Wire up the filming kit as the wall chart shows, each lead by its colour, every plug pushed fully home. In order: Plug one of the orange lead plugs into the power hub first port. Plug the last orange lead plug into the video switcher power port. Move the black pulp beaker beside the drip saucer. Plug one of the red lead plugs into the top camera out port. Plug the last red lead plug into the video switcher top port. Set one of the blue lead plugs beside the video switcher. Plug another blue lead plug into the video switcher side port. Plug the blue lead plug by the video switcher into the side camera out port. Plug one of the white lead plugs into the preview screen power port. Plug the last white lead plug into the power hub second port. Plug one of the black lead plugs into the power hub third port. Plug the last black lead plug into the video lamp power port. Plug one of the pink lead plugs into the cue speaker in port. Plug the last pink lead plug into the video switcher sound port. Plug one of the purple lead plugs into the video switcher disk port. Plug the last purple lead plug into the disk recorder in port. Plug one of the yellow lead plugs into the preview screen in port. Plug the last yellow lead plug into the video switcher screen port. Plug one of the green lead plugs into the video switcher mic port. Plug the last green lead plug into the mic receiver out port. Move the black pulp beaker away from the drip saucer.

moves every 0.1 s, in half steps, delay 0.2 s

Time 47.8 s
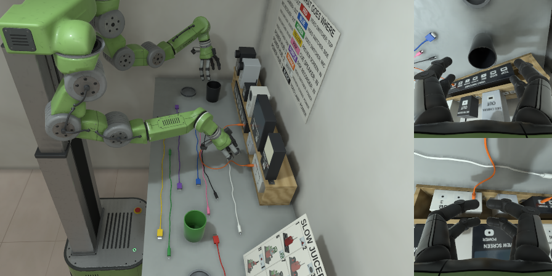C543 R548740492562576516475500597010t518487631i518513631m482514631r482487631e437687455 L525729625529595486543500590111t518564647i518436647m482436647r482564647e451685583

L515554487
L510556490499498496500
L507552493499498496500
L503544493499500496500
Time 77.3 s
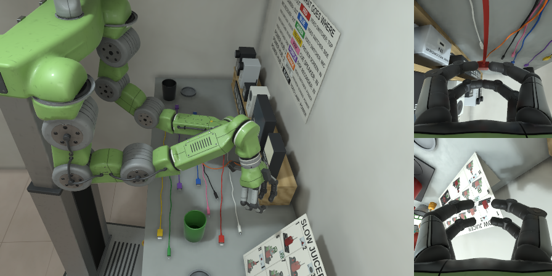C543 R557699396536588470563500577026t518479631i518521631m482521631r482479631e464673404 L541737518510571570401500514015t518516630i518485630m482494630r482505629e460696491

Lt500494497i499508496 B500536493
B500530494
B500524496
Li499509496 B500517497
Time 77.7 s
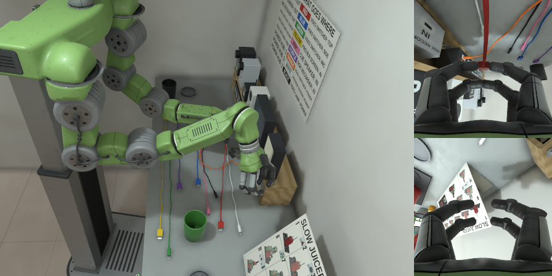C543 R558699409536588469565500576026t518479631i518521631m482521631r482479631e464673420 L544737532511571569401500516015t518516630i518485630m482494630r482505629e463696508

Li499509496 B500511498
Li499509496 B500505499
Li499509496
Li499509496
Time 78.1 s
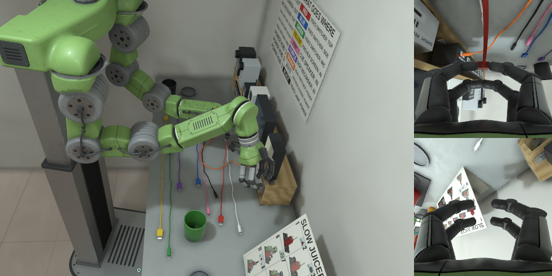C543 R558699415535588469566500575026t518479631i518521631m482521631r482479631e465673428 L545737537512571569401500517015t518516630i518485630m482494630r482505629e464696515

Li499509496
Li499509496
Li499509496
Li499509496
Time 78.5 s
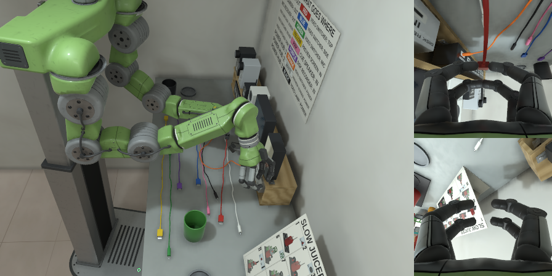C543 R558699414535588469566500575026t518479631i518521631m482521631r482479631e465673428 L545737537512571570401500517015t518516630i518485630m482494630r482505629e464696516

Li499509496
Li499509496
Li498509496
Li498509496
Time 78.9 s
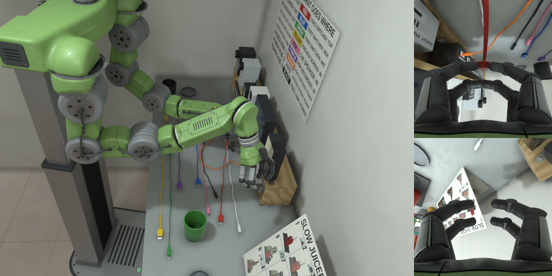C543 R558699415535588469566500575026t518479631i518521631m482521631r482479631e465673428 L545737537512571569401500517015t518516630i518485630m482494630r482505629e464696516

R496502501500502500500 Li498509496
R493508505500506500500 Li498509496
R488520508500512500500 Li498509496
R480536514501520502500 Li498509496
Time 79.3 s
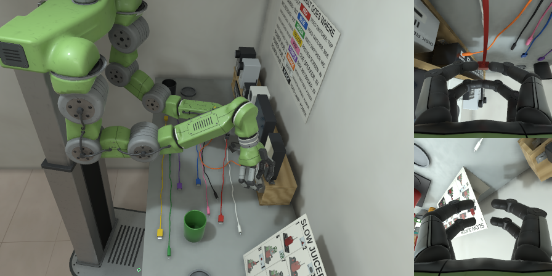C543 R558700415535588469567500574026t518479631i518521631m482521631r482479631e464673428 L545737537512571570401500517015t518516630i518485630m482494630r482505629e464696516

R474550518501528502500 Li498509496
R470558520501534502500 Li498508496
R469562521503536501500 Li498508496
R469564521503536501500 Li498509496
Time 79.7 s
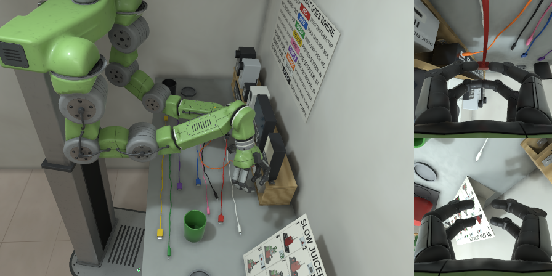C543 R554708417529589464578500562026t518479631i518521631m482521631r482479631e463675430 L545737537512571570401500517015t518516630i518485630m482494630r482505629e464696516

R469564521501536502500 Li498509496
R469562521501536502500 Li498509496
R467562523503536501500 Li498508496
R467564523503536501500 Li498508496
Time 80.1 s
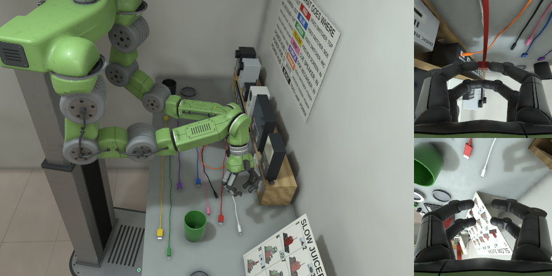C543 R546723422516589458593500536026t518479631i518521631m482521631r482479631e461678432 L545737537512571570401500517015t518516630i518485630m482494630r482505629e464696516

R467562523503534501500 Li498508496
R469560521503534501500 Lt500494496i498509496
R470554520503530501500 Li498509496
R475544517502526499500 Li498509496
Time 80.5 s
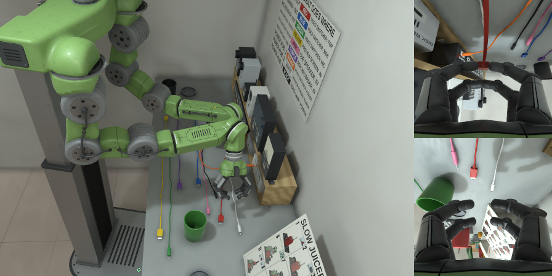C543 R540735427506590457599500514026t518479631i518521631m482521631r482479631e461679434 L545737537512571570401500517015t518516630i518485630m482494630r482505629e464696516

R482534512502520499500 Li498509496
R488522508502512499500 Li498509496
R492510506502506499500 Li498509496
Li498509496
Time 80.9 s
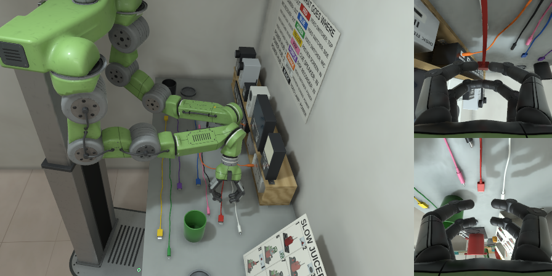C543 R536744430499590457600500496026t518479631i518521631m482521631r482479631e462680435 L545737537512571570401500517015t518515630i518485630m482494630r482505629e464696516

Lt500495497i498509496
Li498509496
Li498509496
Li498509496
Li498509496
Li498509496
Li498509496
R499500498498500501500 Li498509496
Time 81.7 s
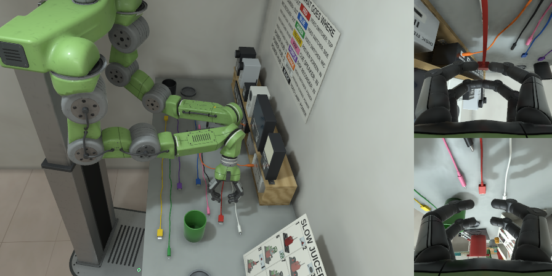C543 R535745430498591458600500495026t518479631i518521631m482521631r482479631e462681435 L545737537512571570401500517015t518516630i518485630m482494630r482505629e464696516

R498504497494500502500 Li498509496
R498512494487502502500 Li498509496
R499522488479502502500 Li498509496
R500528486471502500500 Li498509496
R499534484467500501500 Li498509495
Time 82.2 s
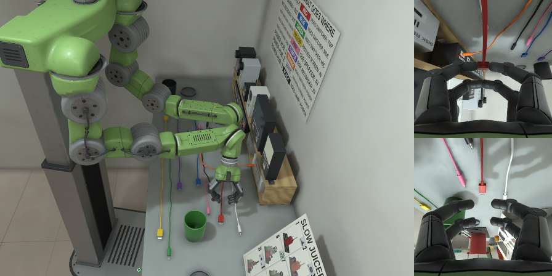C543 R535747430497589454600501494026t518479631i518521631m482521631r482479631e464681436 L545737537512571570401500517015t518516630i518485630m482494630r482505629e464696516

R499538484465500502500 Li498509495
R500544486465500502500 Li498509496
R498546487470500501500 Li497508496
R499544491476500500500 Li497508496
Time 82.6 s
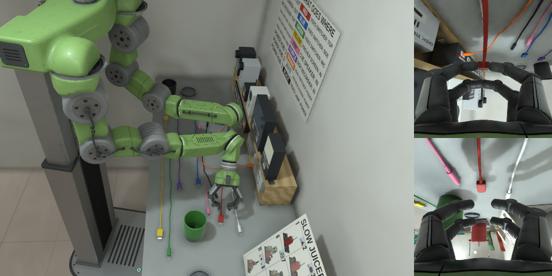C543 R536753426495576435600501493026t518479631i518521631m482521631r482479631e469683441 L545737537512571570401500517015t518516630i518485630m482494630r482505629e464696516

R498538494483500500500t500506500i500495500m500494500r500506500 Li497508496
R498526497490498500500 Li497509496
R497514499t500501500i500495500m500494500 Li497509496
Ri500495499m500494499r500506499e491530497 Li497509496
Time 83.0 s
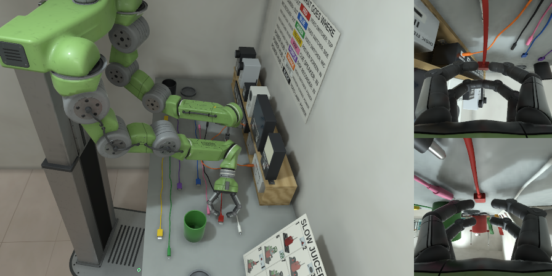C543 R536762423493561421600501492024t518480631i518520631m482520631r482480631e478685446 L545737537512571569401500517015t518516630i518485630m482494630r482505629e464696516

Ri500500499m500494499r500506499e489528495 Li497508496
R496500498500500500500i500501500m500494500r500505500e489524495 Li497508496e504498499
Rm500495500r500505500 Li497509496
Rm500495500r500505500 Li497509496
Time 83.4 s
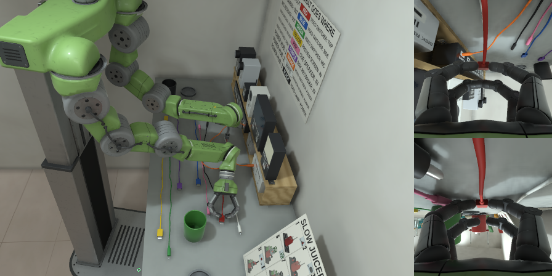C543 R536764423494560420600500493018t518482631i518516630m482512631r482488630e478687447 L545737537512571569401500517015t518516630i518485630m482494630r482505629e464696516

Rt500499500m500496500r500505500 Li497509496
Rt500507498i500492497m500493496r500506496 Li497509496
Rt500513494i500483491m500484489r500515489 Li497509496
Rt500517491i500478486m500479483r500520484 Li497509496
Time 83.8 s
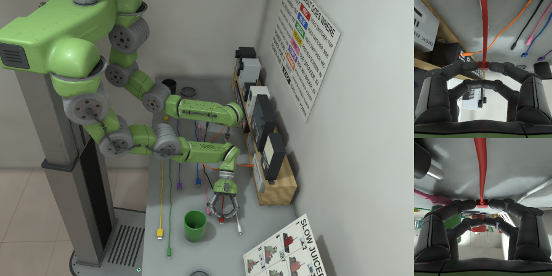C543 R536764423494560420600501493019t518482631i518517630m482507631r482493631e477689446 L545737537512571569401500517015t518516630i518485630m482494630r482505629e464695516

Rt500513493i500481489m500482487r500517488 Li497509496
Rt500510495i500484492m500486491r500514492 Li497509496
Rt500508496i500487494m500489493r500511494 Li497509496
Li497509496
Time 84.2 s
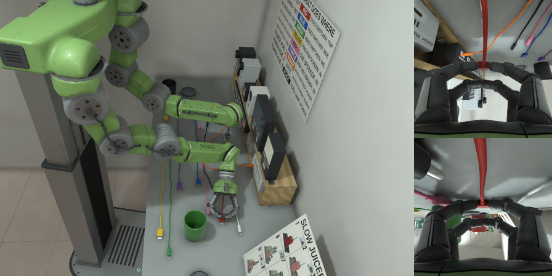C543 R536764423494560420600501493014t518485630i518515630m482505630r482494629e477689446 L545737537512571570401500517015t518516630i518485630m482494630r482505629e464695516

Li497509496
Li497509496
Li497509496
Li497509496
R499494498 L498496497500502500500t500493496i497511494m500510494r500491494
R498482501 L498494489498504501500t500492496i497512494r500490494
R501464497502502499500 L497486478497510499500t500491496i497513494m500512493r500489494
R503440486503506498500 L494478463496518501500i497513494
R508428466502512499500 L495470450492526503500i497513493
R514432439498518501500t500510494i500484492m500487491r500513492 L495466440489530502500i497514493
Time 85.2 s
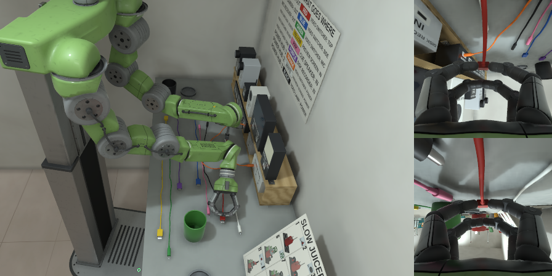C543 R536761423494561421600500493014t518485630i518515630m482505630r482494629e476689446 L546736535514572568402500521014t518515630i518485630m482494630r482505629e463695516

R513438423498520501500t500512493i500482490m500484489r500516490 L496464437489532502500t500491495i497515492m500513492r500487492
R501440420500514500500t500509495i500487493m500489493r500511493 L496466435491532504500t500489494i497518490m500515490r500485490
R479440434506502498500i500486493m500488492r500512493 L498464436492532506500t501487493i497520488m500518488r500483488
R454444461513486498500t501511494i500483491m500485490r500514491e411518466 L496464437492530506500t501486492i497522487m500520486r500481487
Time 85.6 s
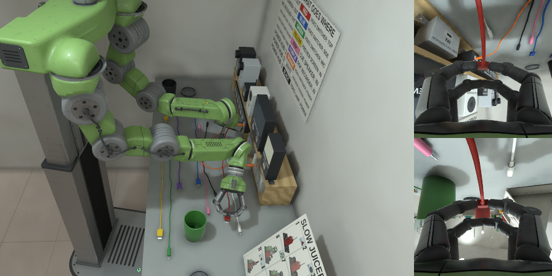C543 R539747412485561422598500482014t518485630i518515630m482505630r482494629e477684440 L545729523527576559409500541014t518515630i518485630m482494630r482505630e458694515

R438446484517476496500t501514492i500480488m500482487r500518488e390524471 L492464438492530506500t500483490i497525483m500523483r500478483e502492492
R434452499516472499500t500515491i500477486m500480485r500520486 L490464436492532506500t499486492i497522486m500519486r500481487
R441462506514474500500t500516490i500475484m500478483r500522484 L495464436491534508500t499490495i497517491m500514491r500486492
R454472510513478501500t500517489i500474483m500477482r500523483 L499464435491532508500t500492495i497514492m500511493r500489493
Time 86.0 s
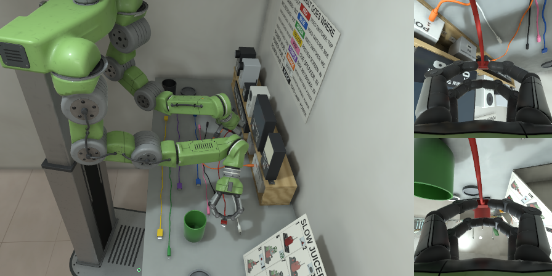C543 R532735403492568428599499489014t519485630i518516630m482505630r482494629e461687432 L545722509536580547420500561014t519515630i518484631m482495630r482505629e456692514

R468480510511482502500 L500466437493532507500t500490494i497516491m500514491r500487491
R478488507507488503500 L499468438493530507500t500492496i497514493m500511493r500489494
R486494505503494501500i500475483m500478482r500522483 L498468443493528507500i497514493
Rt499513492i500480488m500483488r500517488 L496474455496524508500i497514493
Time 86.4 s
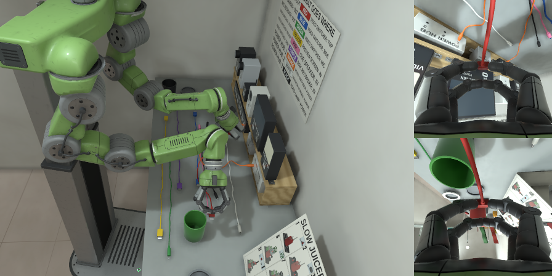C543 R522728405505576435600499506014t519485630i518516630m482505630r482495629e444688429 L544715495541585533437500578014t518515630i518484631m482495630r482505630e458690512

Rt499509495i500486492m500488492r500511493 L495480465496518505500t500492495i497514492r500489493
Rt500508496i500487493m500489493r500510494 L496486476497512502500i497514493
L497492488498506501500i497514493
R498498501 L498496497i496514493
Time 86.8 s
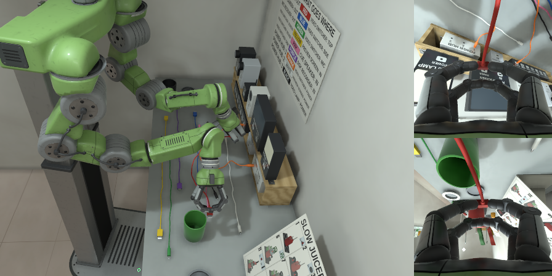C543 R520728405506577436600499509014t518485631i518516631m482505630r482495629e441688428 L544710484542588523452500588014t518515631i518485631m482495630r482505630e460687509

Li496514493
L498498501i496514493
Li496514493
Li496514493 B500501502
Li496514493 B501507508
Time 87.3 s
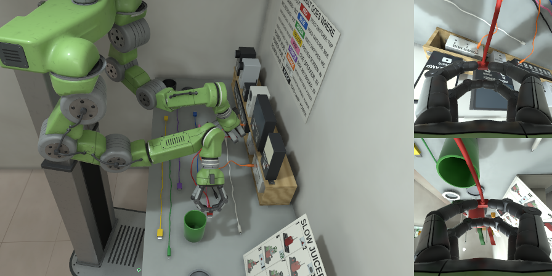C543 R520728405506576436600500509014t519485631i518515631m482505630r482494630e442688428 L544709482542588521455500589014t518515630i518485631m482495630r482505630e460686509

Li496514493 B502516518
Li496514493 B502527529
R502496513498500501500 Li496514493 B503536539
Li496514493 B503544549
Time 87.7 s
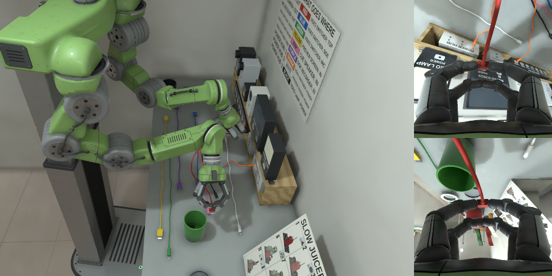C543 R525728415509577437599499514014t519485631i518515631m482505630r482494630e445688436 L545708493541588524450499587014t518515630i518485631m482495630r482505630e460686517

Li496514493 B503551557
Li496514493 B503557563
Li496514493 B504561568
R494498499 Li496514493 B503564571
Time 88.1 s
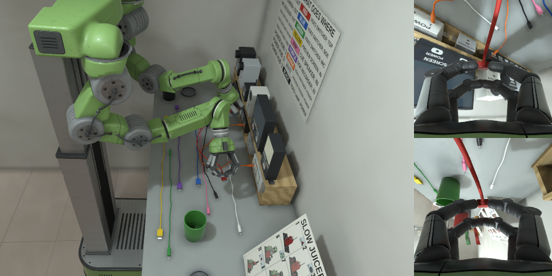C543 R536728450517577438596500527014t519485631i518515631m482505630r482494630e453687454 L545709530537588529439500579014t518515630i518485631m482495630r482505630e458686537

Li496514493 B503565572
Li496514493 B503565572
Li496514493 B503562570
Li496514493 B503559566
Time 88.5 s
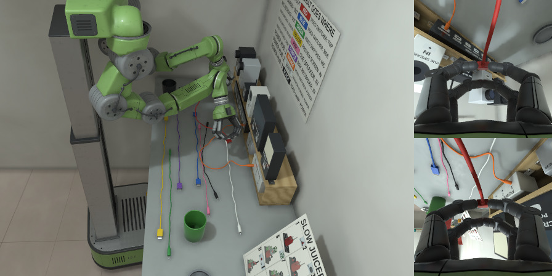C543 R542728503530577443588500547014t519485631i518515631m482505630r482494630e460688489 L534709583530588536424500565014t518515630i518485631m482495630r482505630e448686571

Li496514493 B503554560
Li496514493 B503548554
Li496514493 B502540545
Li496514493 B502532535
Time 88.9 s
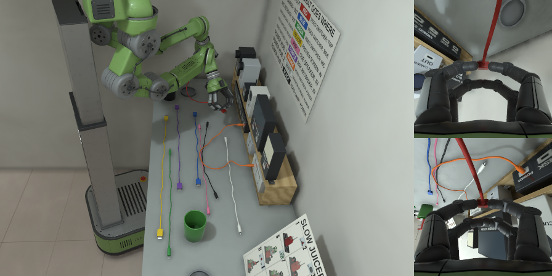C543 R538727551540576449578500562014t519485631i518515631m482505630r482494630e460688523 L515709629523588541413500549014t518515630i518485631m482495630r482505630e433686601

Li496514493 B502522525
Li496514493 B502512514
Li496514493
Li496514493
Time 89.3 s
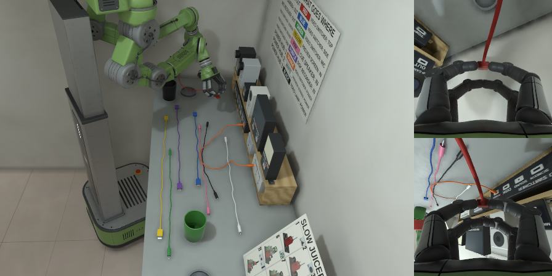C543 R532727575545576453572500570014t519485631i518515631m482505630r482494630e457688542 L502709650519588543409501540014t518515630i518485631m482495630r482505630e421686616

Li496514493
Li496514493
Li496514492
Li496514492
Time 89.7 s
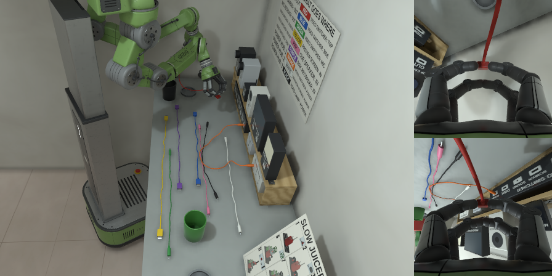C543 R533728574545577454572500570014t519485631i518515631m482505630r482494630e457688543 L503709649519588543408500540014t518515630i518485631m482495630r482505630e421686617

Li496514493
Li496514493
Li495514493
Li495514492
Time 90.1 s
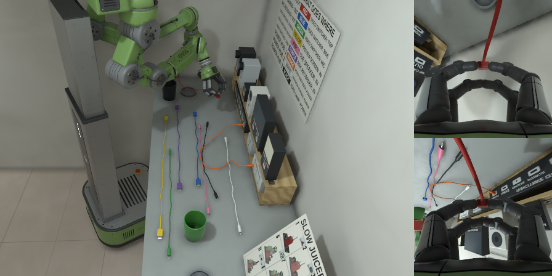C543 R532727575545576454572500570014t519485631i518515631m482505630r482494630e457688543 L502709650519588543408500540014t518515630i518485631m482495630r482505630e421686617

Li495514492
R499500498 Li495514492
R502506496500498500500 L503498501502504499500i495514493
R512516492501496502500 L511498502503508498500i495514493
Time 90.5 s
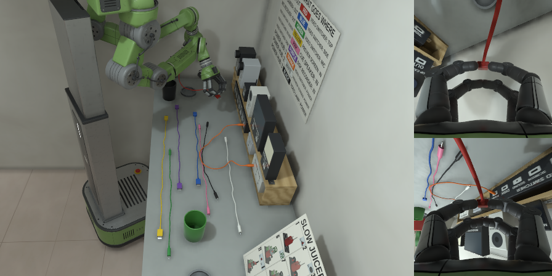C543 R533728575545577454572500570014t519485631i518515631m482505630r482494630e457688543 L503709649519588543408500540014t518515630i518485631m482495630r482505630e421686617

R525534483501492502500 L521498503507514495500i495514492
R540550477503486501500 L534498504509522496500i495514492
R547564480502480499500t500509495i501486492m500488492r500512493 L542496505513528494500t500491495i495515491m500513492r500487492
R550568488499472498500t500511493i501483490m500485490r500514491 L547496504513530491500i495515492
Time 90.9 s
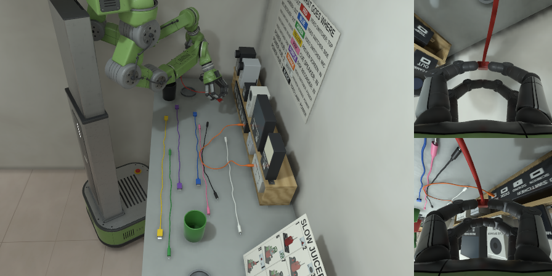C543 R537733572546577456569501573014t519485631i518515631m482505630r482494630e457689542 L506709650524586544412500547014t518515630i518485631m482495630r482505630e422687617

R541560503495466493500t500513492i501481488m500483488r500517489 L547496504512530489500t501489494i495518490m500515490r500485490
R527546518495466489500t500514491i501478487m500481486r500519487 L548496506512532489500t501487493i495520488m500517488r500483488
R513532533497466488500t500516490i501476485m500479484r500521485 L546496507511532488500t500486492i496522486m500520486r500481486
R505520543495466486500t499517488i501474482m500477481r500522482 L543498507510532486500t499484491i496525484m500522484r500479484
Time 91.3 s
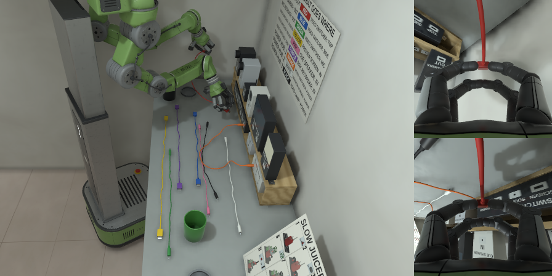C543 R547747571555576465553501585014t519485631i518515630m482505630r482495629e457695540 L517708651538581545424500565014t519515630i518485631m482495630r482505630e423690617

R499510549494466485500i501474482 L545498506510532486500t499483489i496527481m500523481r500477481
R494504555496466483500t500517489i501474482 L545496506510532486500i496527481r500477482
R489502558496468483500i501474482 L543496507510530486500i496527481
R487502562499468484500 L541498506507530485500i496527481
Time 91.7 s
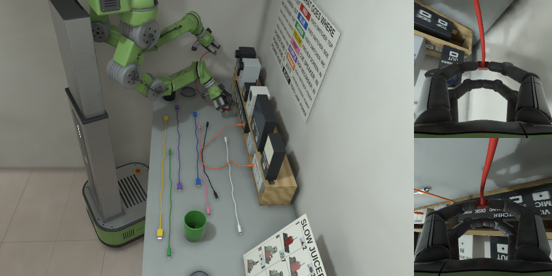C543 R549750581569568477532501595014t517485630i518516630m482505630r482495629e455698539 L528707653555573540441500581014t518515631i518484631m482495630r482505630e424693619

R484500572499468484500t500516490i501476484m500479484r500521485 L535496505505526487500i496527481
R479502580499468484500t500516489i501475483m500478483r500521484 L527496504505520489500i496527481
R478502588501472487500t500517488i501474482m500477481r500522482 L516498501503512493500i496527481
R476502592502476492500i501474482 L507498500502508496500t501484490i496525483m500521484r500479484
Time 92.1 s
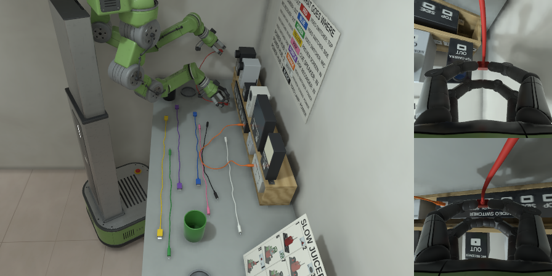C543 R546751596580559492509500600014t518485631i518515631m482505630r482495629e453700538 L537707654568566532458500591014t518515631i518484631m482495630r482505630e424695620

R473502596501484497500i501474482m500477482 L504496499501504497500t501488493i495520488m500517489r500483489
R477506593500490500500 L500498500t500492495i495514492m500511493r500489493
R493514589501494502500 Lt500492496i495514492
R513520579501496504500 Li495514492
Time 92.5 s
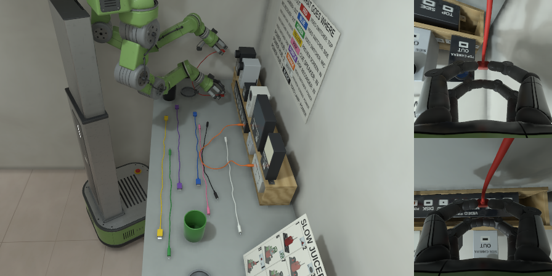C543 R542751616583555504495500600014t519485630i518516630m482505630r482495629e455701544 L539707654571564529462500593014t519515631i518484631m482495630r482505630e425696621

R530522555 Li495514492
R536522528 Li495514492
R530518509 Li495514492
R520510501 Li495514492
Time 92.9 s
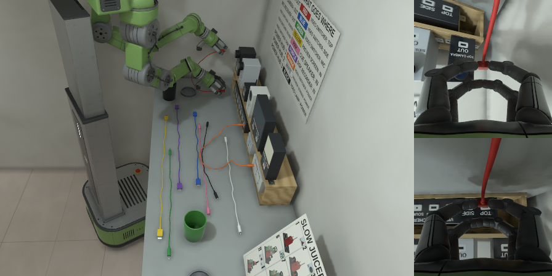C543 R545756631582556505493501600014t519485630i518516631m482505630r482495629e461700559 L539707654571564529462500593014t519515631i518485631m482495630r482505630e425696621

Rt499516490i501476484m500479484r500521485 Li495514492
Rt499512493i501481489m500484489r500516490 Li495514492
Rt500508496i502486493m500489493r500510494 Li495514492
Ri502486493 Li495514492
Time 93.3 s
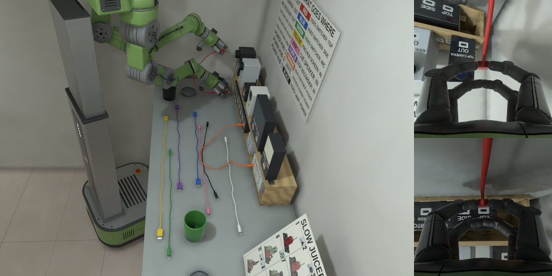C543 R549758632582557506493500600014t518485631i518516631m482505630r482495629e464699562 L539707654571564529462500593014t519515631i518485631m482495630r482505630e424696621

Ri501487493 Li495514492
Ri502487493 Li495514492
Ri502487493 Li495514492
Ri502487493 Li495514492
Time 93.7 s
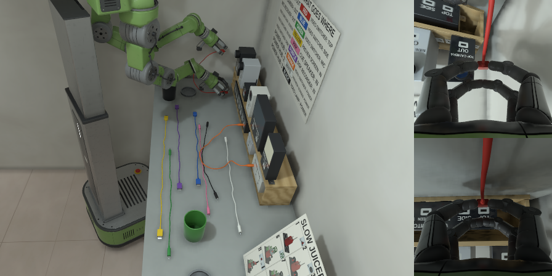C543 R549758632582557506493500600014t519485631i518515631m482505630r482494630e464699562 L539707654571564529462500593014t519515631i518485631m482495630r482505630e424696621

R499498498t499509495i502486492r500511493 Li496514492
R504494499500498500500i502486492m500488492 Li496514492
R512490499500496500500i502486492 Li496514492
R520488501501496497500i502486492 Li496514492
R523488501501496497500i502486492 Li496514492
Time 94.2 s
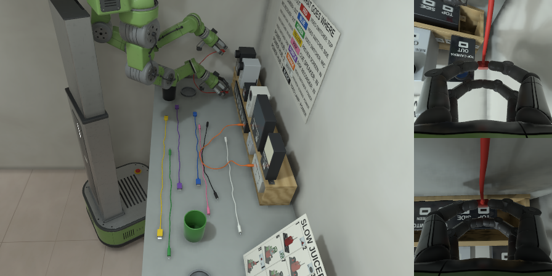C543 R550758632582557507492500600014t518485631i518515631m482505630r482494630e464699562 L539707654571564529462500593014t519515631i518485631m482495630r482505630e424696621

R520490501i502486492 Li496514492
R513494501500498500500i502486492 Li496514492
R504498499i502486492 Li496514492
Ri501486492 Li496514493
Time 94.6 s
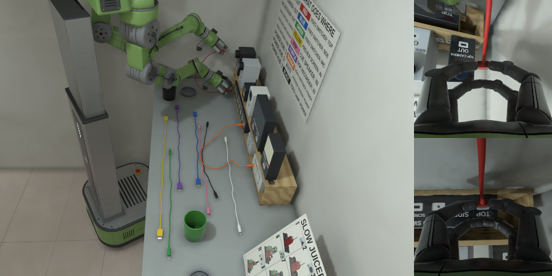C543 R555756632582556509489500599014t518485631i518515631m482505630r482494630e466699562 L539707654571564529462500593014t519515631i518485631m482495630r482505630e424696621

Rt501509495i501486492 Li496514493
Ri501486492 Li496514493
Ri501486492 Li496514492
Ri501486492 Li496514492
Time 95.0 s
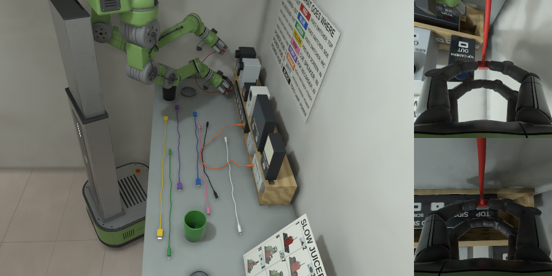C543 R555756632582556509489500599014t518485631i518515631m482505630r482494630e466698563 L539707654571564529462500593014t519515631i518485631m482495630r482505630e424696621

Ri501486492 Li496514492
R503498498503500501500i501486492 Li496514493
R506500498506500501500i501486492 Lt499492495i496514493
R509500499i501486492 Li496514493
R509498499i501486492 Li496514493
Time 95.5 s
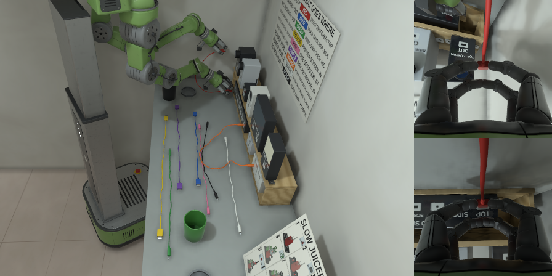C543 R555756632582556509489500599014t519485631i518515631m482505630r482494630e466698562 L539707654571564529462500593014t519515631i518485631m482495630r482505630e424696621

R509498499i502486492 Li496514492
R507498500501500497500i502486492 Li496514492
R504496499503500483500t500510494i502484491m500487491r500513492 Li496514492
R503494501502500472500t500512493i502482489m500484489r500515490 Li496514493
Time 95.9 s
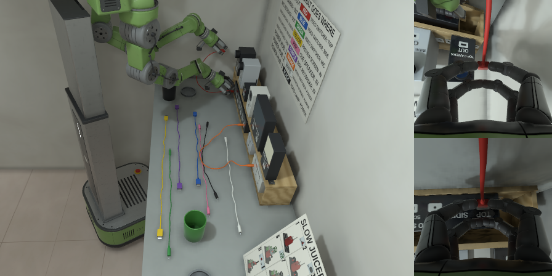C543 R557756632582556510489498599014t519485631i518515631m482505630r482494630e467698563 L539707654571564529462500593014t518515631i518485631m482495630r482505630e424696621

R503494501501500477500t499513492i502479488m500482487r500518488 Li496514493
R506492501502500489500t499515490i502477485m500480484r500520485 Li496514493
R507494500t500517489i502475483m500477482r500522483 Li496514492
Rt501518489i501472481m500475480r500524481 Li496514492
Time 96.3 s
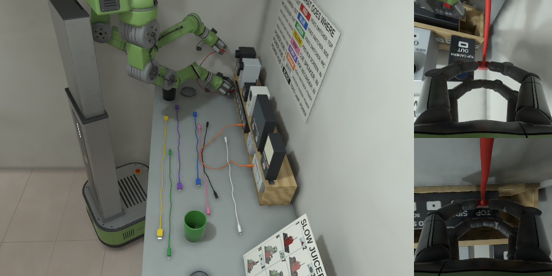C543 R558755632589545511489498599014t519485630i518516630m482505630r482495630e466701563 L539707654571564529462500593014t518515631i518485631m482495630r482505630e424696621

Ri501472481 Li496514493
Rt500518488i501472481 Li496514493
Ri501472481m500476480 Li496514493
Rt499518488i501472481 Li496514492
